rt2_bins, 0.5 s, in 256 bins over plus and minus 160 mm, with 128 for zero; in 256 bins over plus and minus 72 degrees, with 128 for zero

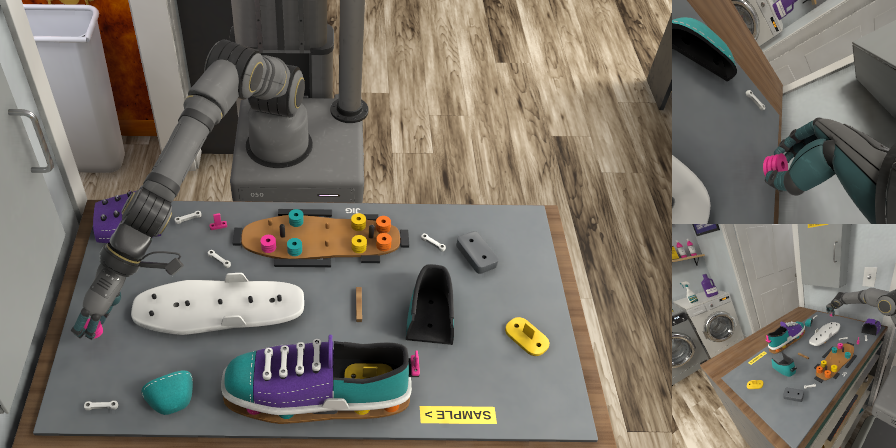R 628 -269 917, 3 -35 -94, 90 -39 18, 20, tips 12 22 104, 18 53 105, 3 55 105. Base. Camera 1359 125 1997, -67 0 -75, -1 100 1

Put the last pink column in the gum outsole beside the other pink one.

0 50 210 131 128 128 124 241 129 133 126 128 125 128 129 127 128 128 128 128
